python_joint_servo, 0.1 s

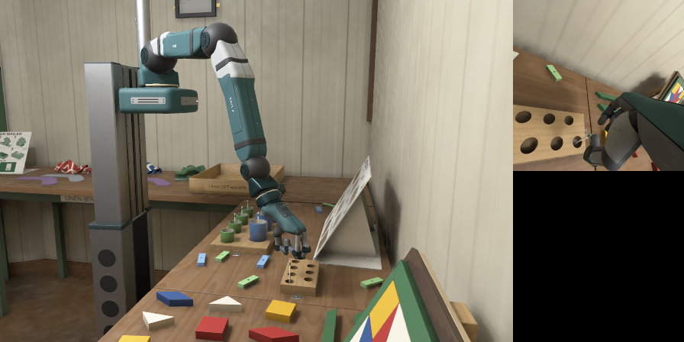R joints 43 83 79 -19 0, 513 -396 85, 0 0 -100, 73 -68 0, 11, tips 18 28 107, 18 66 107, 7 43 74. Torso joints 977. Base. Camera 534 -1296 456, -11 98 -17, 99 11 0
arm.servo_j([0.745, 1.440, 1.382, -0.324, 0.005])
arm.gripper.move(0.011)
arm.move_thumb(0.018, 0.028, 0.107)
arm.move_index(0.018, 0.066, 0.107)
arm.move_middle(0.007, 0.043, 0.074)
torso.move(0.977)
base.move(0.000, 0.000, 0.000)

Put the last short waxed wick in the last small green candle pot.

arm.servo_j([0.744, 1.452, 1.373, -0.330, 0.004])
arm.gripper.move(0.010)
arm.move_thumb(0.018, 0.029, 0.106)
arm.move_index(0.018, 0.064, 0.107)
arm.move_middle(0.007, 0.044, 0.074)
